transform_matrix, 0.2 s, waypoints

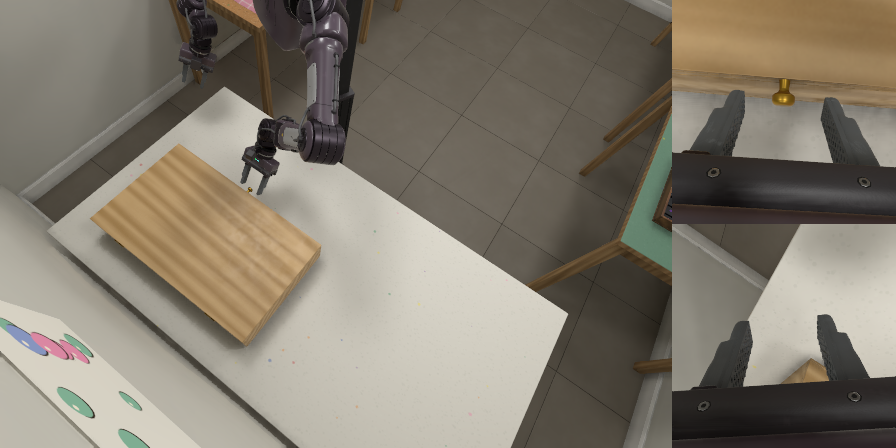R 358 -175 176, 41 0 -91, -80 48 -35, 50. L 334 268 108, 53 25 -81, 43 -90 0, 59. Base. Camera 477 921 1208, -27 -33 -90, -88 48 9
right matrix: -0.442 -0.800 0.406 0.358 -0.875 0.485 0.004 -0.175 -0.200 -0.353 -0.914 0.176; gripper: 0.050
left matrix: 0.732 0.433 0.526 0.334 0.353 -0.901 0.252 0.268 0.583 0.001 -0.812 0.108; gripper: 0.059
base: 0.000 0.000 0.000

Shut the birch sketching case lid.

right matrix: -0.442 -0.804 0.398 0.357 -0.877 0.481 -0.002 -0.174 -0.190 -0.350 -0.917 0.176
left matrix: 0.768 0.442 0.463 0.312 0.382 -0.897 0.223 0.264 0.514 0.006 -0.858 0.127; gripper: 0.070
